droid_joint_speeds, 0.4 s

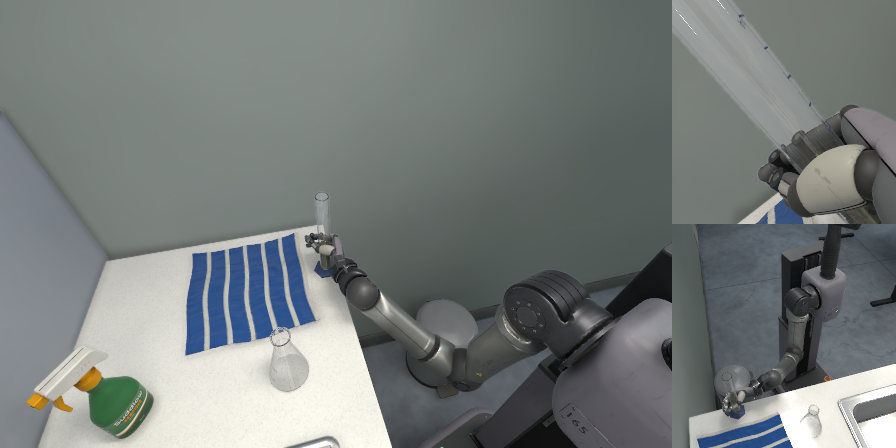R joints 7 4 -129 118 -52 47 -53, 312 -601 99, 64 -77 0, -77 -64 0, 0, tips 12 42 100, 18 40 103, 4 43 103, -10 39 102. Torso joints 750. Camera 519 -53 687, -34 -65 -68, -88 47 -1

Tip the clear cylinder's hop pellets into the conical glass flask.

[-0.07, 0.05, -0.13, 0.08, -0.23, -0.01, -0.20, 1.00, 0.001, -0.001, 0.004, 0.000, 0.000, 0.000, 0.000, 0.000, 0.000, 0.000, 0.000, 0.000, 0.000]
